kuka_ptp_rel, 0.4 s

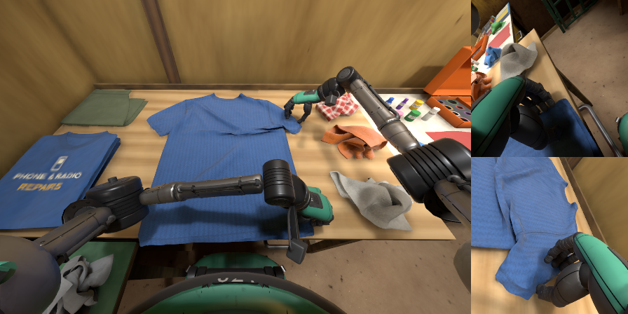R joints 66 30 -41 48 82 -69 -58, 664 -247 844, 3 4 -100, 55 83 5, 36, tips 15 21 124, 21 72 125, 4 73 125, -13 73 122, -28 75 110. L joints 53 11 -79 115 47 -69 3, 249 -184 841, 0 -3 -100, 1 100 -3, 33, tips 15 -23 124, 21 -71 125, 4 -71 125, -13 -72 122, -28 -73 109. Torso joints 236. Base. Head 0 46. Camera 137 0 1279, 60 0 -80, 0 -100 0

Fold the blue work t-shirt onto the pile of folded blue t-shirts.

R: PTP_REL {A1 0.72, A2 -0.21, A3 -2.64, A4 -2.08, A5 2.26, A6 1.59, A7 -1.34}
R: GRIP(36.4)
L: PTP_REL {A1 -0.47, A2 0.21, A3 -0.42, A4 -0.72, A5 -0.32, A6 0.90, A7 -0.57}
L: GRIP(33.1)
